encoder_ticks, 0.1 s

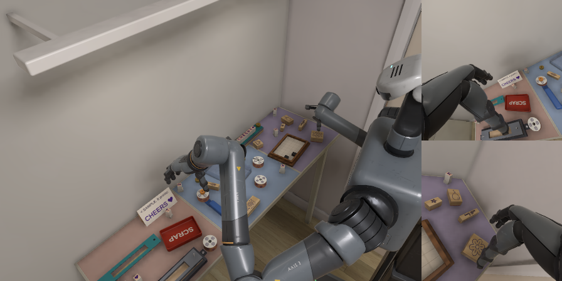R joints -18 27 18 119 -1 -90 62, 368 -558 105, 0 0 -100, 29 -96 0, 82, tips 17 -3 124, 28 96 125, 6 96 125, -13 40 67. L joints 36 56 -12 126 52 -101 45, 555 244 361, 0 0 -100, -100 0 0, 96, tips 17 13 122, 29 -106 123, 6 -107 125, -18 -107 121. Torso joints 719. Base. Camera 108 711 1077, 45 -60 -66, -84 -54 -8
1848,2361,2249,3397,2041,1022,2757,82,17,-3,124,28,96,125,6,96,125,-13,40,67,2458,2686,1913,3478,2635,898,2562,96,17,13,122,29,-106,123,6,-107,125,-18,-107,121,719,0,0,2048

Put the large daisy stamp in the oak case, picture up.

1835,2353,2225,3353,2023,1081,2782,82,17,-4,124,28,93,125,6,94,125,-13,40,67,2459,2686,1913,3478,2635,897,2562,96,17,13,122,29,-106,123,6,-107,125,-18,-107,121,719,0,0,2048
